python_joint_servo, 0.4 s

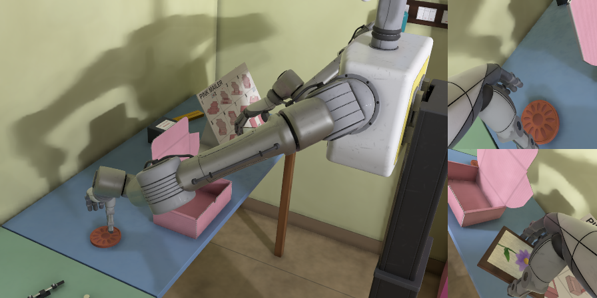R joints 29 77 -72 126 17 -35 58, 498 -293 173, 2 1 -100, 87 49 2, 84, tips 10 1 134, 25 101 135, 7 102 135, -11 102 131. L joints 51 50 -82 77 53 -22 29, 724 274 84, 2 -1 -100, -87 49 -2, 104, tips 9 10 133, 25 -112 135, 6 -112 135, -11 -113 131. Torso joints 900. Base. Camera -143 1184 1051, 39 -77 -51, -88 -48 3
right.servo_j([0.513, 1.350, -1.251, 2.199, 0.295, -0.616, 1.020])
right.gripper.move(0.084)
right.move_thumb(0.010, 0.001, 0.134)
right.move_index(0.025, 0.101, 0.135)
right.move_middle(0.007, 0.102, 0.135)
right.move_ring(-0.011, 0.102, 0.131)
left.servo_j([0.895, 0.867, -1.430, 1.353, 0.919, -0.383, 0.515])
left.gripper.move(0.104)
left.move_thumb(0.009, 0.010, 0.133)
left.move_index(0.025, -0.112, 0.135)
left.move_middle(0.006, -0.112, 0.135)
left.move_ring(-0.011, -0.113, 0.131)
torso.move(0.900)
base.move(0.000, 0.000, 0.000)

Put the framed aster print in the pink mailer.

right.servo_j([0.731, 1.217, -1.399, 2.232, 0.460, -0.636, 0.779])
right.gripper.move(0.070)
right.move_thumb(0.010, 0.027, 0.133)
right.move_index(0.024, 0.087, 0.136)
right.move_middle(0.007, 0.094, 0.135)
right.move_ring(-0.011, 0.098, 0.131)
left.servo_j([0.894, 0.865, -1.431, 1.349, 0.921, -0.381, 0.513])
left.move_index(0.025, -0.113, 0.134)
left.move_middle(0.006, -0.113, 0.135)
